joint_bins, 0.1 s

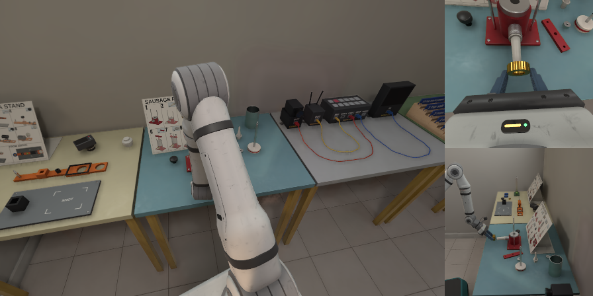R joints 2 41 138 24 -44 -15, 540 -80 62, 65 -31 -70, -26 -95 18, 48. Torso joints 537. Base. Camera -2 114 775, 66 -32 -67, -44 -90 0

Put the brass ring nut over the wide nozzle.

129 129 124 128 130 127 88 128 128 128 128
